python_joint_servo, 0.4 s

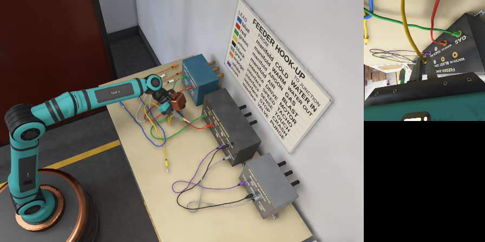R joints 5 17 89 -55 60 87, 879 -232 136, 27 -73 -62, 94 35 -1, 12. Camera 374 -826 1352, 34 40 -85, 79 -62 3
arm.servo_j([0.090, 0.300, 1.562, -0.954, 1.046, 1.526])
arm.gripper.move(0.012)

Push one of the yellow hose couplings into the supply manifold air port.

arm.servo_j([0.056, 0.272, 1.579, -0.799, 0.603, 1.055])
arm.gripper.move(0.000)
